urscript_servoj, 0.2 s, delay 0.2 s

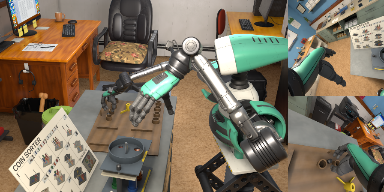R joints 91 76 -97 91 54 -61 69, 544 -497 51, -1 0 -100, 76 -65 -1, 30, tips 15 24 124, 24 69 126, 6 70 125, -10 40 66, -21 39 59. L joints 140 64 -82 97 -92 110 -136, 424 331 481, 0 -1 -100, -96 -26 0, 96, tips 15 12 123, 21 -106 124, 4 -106 125, -13 -107 122, -28 -104 102. Torso joints 268. Base. Camera 548 1185 977, -10 -89 -45, -99 11 1
servoj([1.5812, 1.3195, -1.6922, 1.5825, 0.9405, -1.0598, 1.1980]) # right
rq_move(175) # right
set_thumb([0.015, 0.024, 0.124]) # right
set_index([0.024, 0.069, 0.126]) # right
set_middle([0.006, 0.070, 0.125]) # right
set_ring([-0.010, 0.040, 0.066]) # right
set_little([-0.021, 0.039, 0.059]) # right
servoj([2.4434, 1.1138, -1.4234, 1.6867, -1.6090, 1.9196, -2.3740]) # left
rq_move(0) # left
set_thumb([0.015, 0.012, 0.123]) # left
set_index([0.021, -0.106, 0.124]) # left
set_middle([0.004, -0.106, 0.125]) # left
set_ring([-0.013, -0.107, 0.122]) # left
set_little([-0.028, -0.104, 0.102]) # left
set_torso([0.268])
set_base([0.000, 0.000, 0.0000])

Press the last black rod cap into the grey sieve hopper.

servoj([1.5896, 1.2830, -1.7720, 1.5495, 0.9226, -1.0039, 1.2497]) # right
rq_move(176) # right
set_thumb([0.015, 0.025, 0.124]) # right
set_ring([-0.010, 0.041, 0.066]) # right
set_little([-0.021, 0.039, 0.058]) # right
